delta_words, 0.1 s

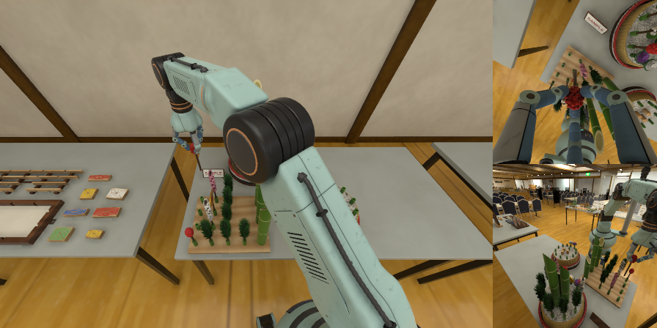R -182 432 482, 1 100 0, 100 -1 6, 22, tips 0 -19 146, 15 9 145, -18 10 146. Base. Camera 817, 0 73 68, 100 0 0

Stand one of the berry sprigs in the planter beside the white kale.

R right 47 up 26 near 1 tipaway 0 close 15t500508497i490493495m511494495
